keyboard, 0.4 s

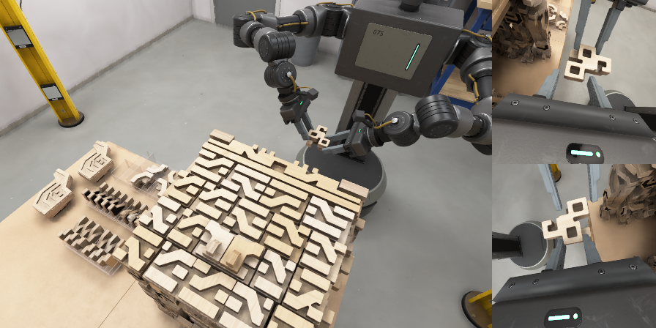R 211 620 670, 50 82 -28, -48 -1 -88, 33. L 273 621 616, -66 65 37, 48 0 88, 54. Camera 1047, 1 76 65, 100 -2 0

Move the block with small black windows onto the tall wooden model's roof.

R> x33 L> x40
